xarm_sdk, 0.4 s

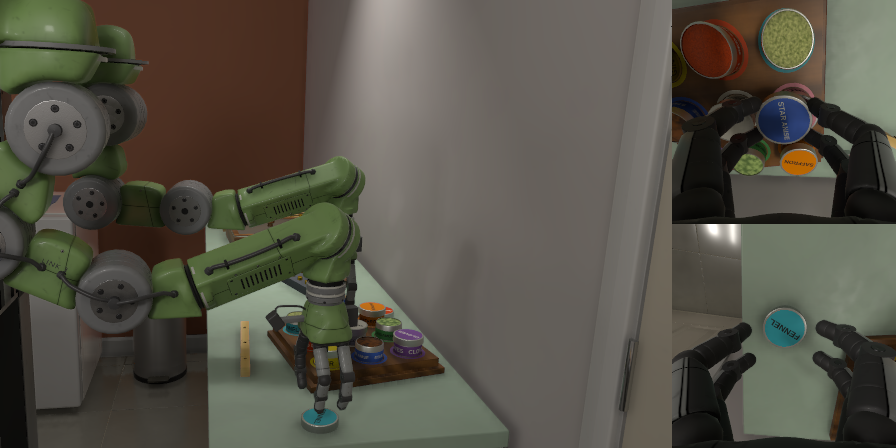R 438 -161 58, 0 -1 -100, -18 98 -1, 64, tips 18 -40 146, 18 40 147, -18 40 147, -18 -40 146. L 520 164 93, 0 1 -100, -6 100 1, 44, tips 19 30 147, 18 -30 146, -18 -30 146, -18 30 146. Base. Camera 274 -1037 515, 19 96 -21, 98 -19 4
right.set_servo_cartesian([437.6, -161.3, 57.7, -179.7, -0.1, -169.5])
right.set_gripper_position(429)
right.move_thumb(18.1, -39.7, 146.3)
right.move_index(18.4, 40.0, 146.6)
right.move_middle(-18.4, 39.7, 146.7)
right.move_ring(-18.4, -39.9, 146.3)
left.set_servo_cartesian([519.8, 164.2, 93.0, 179.6, -0.1, -176.8])
left.set_gripper_position(295)
left.move_thumb(18.9, 29.8, 146.5)
left.move_index(18.4, -29.9, 146.3)
left.move_middle(-18.4, -29.6, 146.3)
left.move_ring(-18.4, 29.6, 146.1)
base.move(0.0, 0.0, 0.0)

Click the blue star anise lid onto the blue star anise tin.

right.set_servo_cartesian([437.6, -161.6, 57.5, -179.7, -0.1, -169.5])
right.move_index(18.4, 39.8, 146.7)
right.move_middle(-18.4, 39.9, 146.7)
right.move_ring(-18.4, -40.3, 146.3)
left.set_servo_cartesian([547.2, 62.0, 92.5, 180.1, 0.2, -171.2])
left.set_gripper_position(194)
left.move_thumb(18.6, 21.0, 144.7)
left.move_index(18.4, -18.2, 143.8)
left.move_middle(-18.4, -16.6, 143.6)
left.move_ring(-18.4, 16.7, 143.0)
base.move(0.0, 0.1, 0.0)
